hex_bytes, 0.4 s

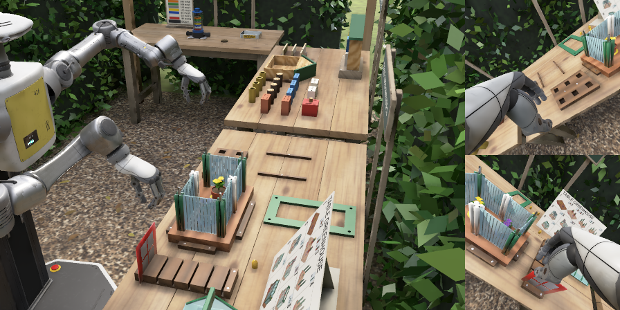R -245 728 1065, 0 100 0, 97 0 -23, 15, tips 16 35 134, 25 66 135, 6 66 135, -12 67 132. L -157 686 1710, 0 100 -1, -97 1 24, 42, tips 14 -22 134, 25 -80 135, 6 -80 135, -11 -80 132. Base. Camera 926, 0 48 88, 100 1 0

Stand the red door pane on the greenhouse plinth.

4D18A090F80F7F385EDB78008008008008008008008008008008008008088017FC800800800983800800800800800800800800800800800800800800800
